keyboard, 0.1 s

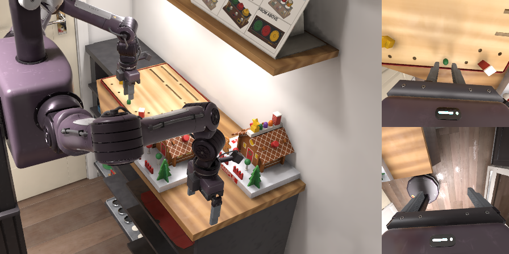R 88 977 977, 0 100 0, 48 0 -88, 110. L -179 1109 1702, 0 100 0, 52 0 -85, 30. Base. Camera 1169, 3 59 80, 100 -6 0

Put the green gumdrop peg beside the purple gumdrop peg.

L> f4
